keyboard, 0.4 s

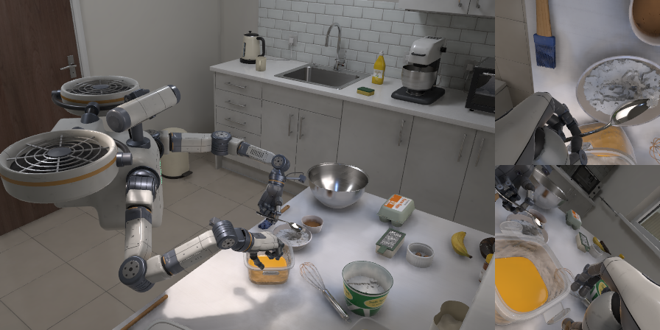R 74 841 1057, 27 96 12, 78 -29 55, 38, tips 14 20 124, 23 73 125, 6 74 125, -10 40 66, -21 39 59. L 110 876 1313, 3 34 -94, 41 -86 -30, 0, tips 17 -39 105, 20 -50 107, 7 -45 62, -10 -44 56, -22 -42 51. Camera 975, 1 44 90, 100 -1 0

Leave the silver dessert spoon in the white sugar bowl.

R> d84 f19 s23 k3 e11 l2 L> d1 f23 w1 thumb -1 9 6 index -1 -7 7 middle 0 0 -1 ring 0 0 -1 little 1 0 -1
